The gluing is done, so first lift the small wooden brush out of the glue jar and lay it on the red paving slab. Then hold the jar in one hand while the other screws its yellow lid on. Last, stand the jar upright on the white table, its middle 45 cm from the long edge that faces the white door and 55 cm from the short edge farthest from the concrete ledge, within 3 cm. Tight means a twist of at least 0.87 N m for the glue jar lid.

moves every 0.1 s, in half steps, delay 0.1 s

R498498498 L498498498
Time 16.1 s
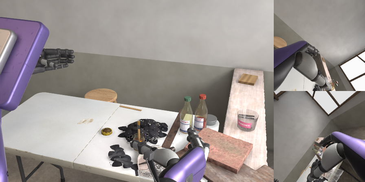C526 R521651456466513593594505533168t526482716i537682718m507683719r478684713l451681680e481745322 L396644639598503479479497402168t526518716i537318718m507317719r478316713l451319680e289741553

hold
Ri501500500m501500500r500482502l500496502
Ri503500500m502500500r501428488l503461511
Ri504500500m503500500r503398448l510407492
Rm503500500r504416408l513396443
Rr503464422l509436421
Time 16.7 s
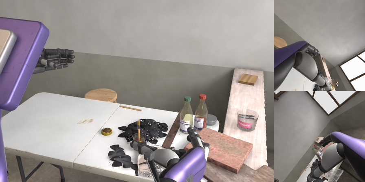C526 R521651456466513593594505534168t526481716i541682718m510683719r481576657l460583668e481745321 L396644639598503479479497402168t526518716i537318718m507317719r478316713l451319680e289741553

Rr501494460l502484440
Rl500501478
Rr501500497l501500496
Rl501500497
Rl501501497 Li502500500m501500500r500518502l500504502
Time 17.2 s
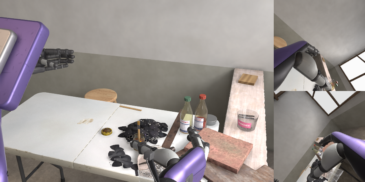C526 R521651456466513593594505534168t526481716i541682718m511683719r483570617l463566609e481745322 L396644639598503479479497402168t526518716i537318718m507317719r478316713l451319680e289741553

Li503500500m502500500r501572489l503539511
Rl501501498 Li504500500m503500500r503602448l510593492
Rl500501498 Lm503500500r504584407l513604443
Lr503537421l509564421
Lr501506460l502516440
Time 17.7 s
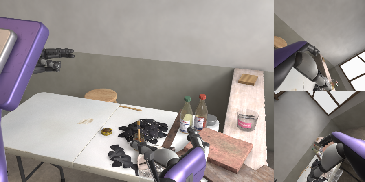C526 R521651456466513593594505534168t526481716i541682718m511683719r483570616l463568605e481745322 L396644639598503479479497402168t526519716i541318718m510317719r482429638l462430648e289741553

Ll500499478
Rt500501500i501498501m500499500 Lr501499497l502500496
R492506512500502500500t500509502i501488501m500491500 Ll501500497
R484516530500506500500t500514502i500486501m500488500 Lr500500499l501500497
R474528549500510498500t500514501i500489500m500488500
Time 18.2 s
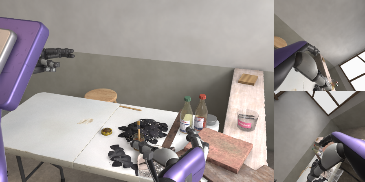C526 R520652459468513594595505532158t526489718i542670720m511675719r483570616l463568605e479746324 L396644639598503479479497402168t526519716i541318718m511317719r483429616l463433607e289741553

R468534560502514498500t500508500i500490499m500488500 Ll500499498
R464538569502516498500i500489500m500488500e437536561
R462544578500516500500i500489500m500488500e450526543
R458548583500516500500t500503498i500487500m500488500e467516526 Ll501499499
R457550585500516500500t500510500i500489500m500488500e485510514
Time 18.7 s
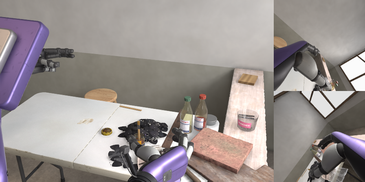C526 R513664479482513597598503518130t527498718i541653720m511656719r483570616l463568605e466754335 L396644639598503479479497402168t526519716i541318718m511317719r483430616l463432605e289740553

R457550585502516500500t500512500i500488500m500488500e499502513
R457550585500516498500t500511500i500488500m500488500e510496518
R457552585500514498500t500510500i500488500m500488500e518492527
R457550585500514500500t500511500i500488500m500488500e528486533
R457552587498514500500t500511500i500488500m500488500e536480541
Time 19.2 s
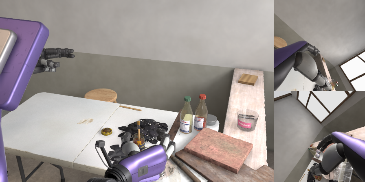C526 R504677501499512599600501501092t527516718i541633720m511636719r483570616l463568605e464755343 L396644639598503479479497402168t526519716i541318718m511317719r483430616l463432605e289741553

R457550587498512500500t500511500i500488500m500488500e514488556
R459550586498512500500t500511500i500489500m500488500e476502569
R463552586498510500500t500511500i500495500m500495500e450510574
R469546584498510500500t500511500i500496500m500495500e450506572
R479544582498508500500t500512500m500496500e473496565
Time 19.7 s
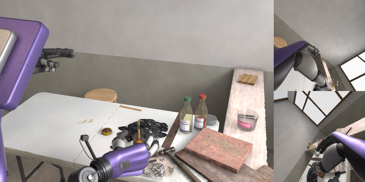C526 R495691525513512598599500487060t527534718i541619720m511621719r483570616l463568605e454756362 L396644639598503479479497402168t526519716i541318718m511317719r483430616l463432605e289741553

R488536576500504500500t500512500e520480553
R498532566498502502500t500504499i500497499m500497499r500500499l501500499e548472541
R505524552t500510497i499494498m500494498r500500495l501501496e562466532
R505516540t500503500i500499500m500499500r499500500l500500499e556470523
R505510523t500508499i500498500m500498500r500501498l500500498e536482515
